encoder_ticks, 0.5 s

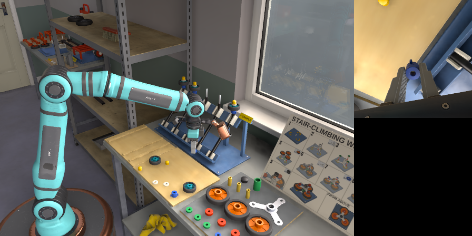R joints -52 9 101 0 70 17, 473 533 85, 0 0 -100, -58 81 0, 22. Base. Camera 1237 -387 924, -60 64 -49, 74 68 -2
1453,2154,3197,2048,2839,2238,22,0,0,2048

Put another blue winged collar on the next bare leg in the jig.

1381,2189,3027,2046,2975,2517,11,0,0,2048
